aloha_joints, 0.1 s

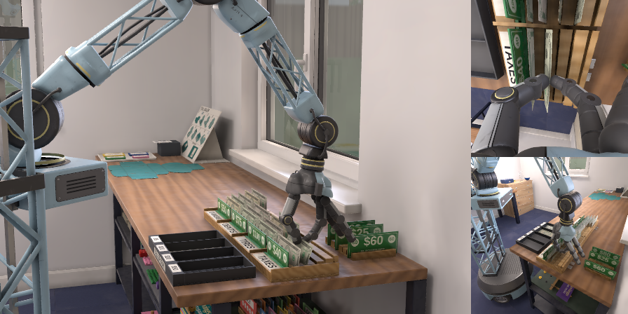R joints 43 47 5 99 -6 42 2, 562 -410 83, -11 9 -99, 79 -59 -14, 0, tips 0 -12 175, 30 125 157, 0 10 177, -30 125 157. Torso joints 517. Base. Camera -819 -1223 539, 79 59 -15, 60 -80 0
[0.749, 0.822, 0.088, 1.733, -0.101, 0.731, 0.038, 0.00, 0.000, -0.012, 0.175, 0.030, 0.125, 0.157, 0.000, 0.010, 0.177, -0.030, 0.125, 0.157, 0.517, 0.000, 0.000, 0.000]

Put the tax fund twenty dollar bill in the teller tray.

[0.750, 0.802, 0.089, 1.734, -0.099, 0.748, 0.036, 0.00, 0.000, -0.010, 0.175, 0.030, 0.124, 0.158, 0.000, 0.008, 0.177, -0.030, 0.125, 0.157, 0.518, 0.000, 0.000, 0.000]
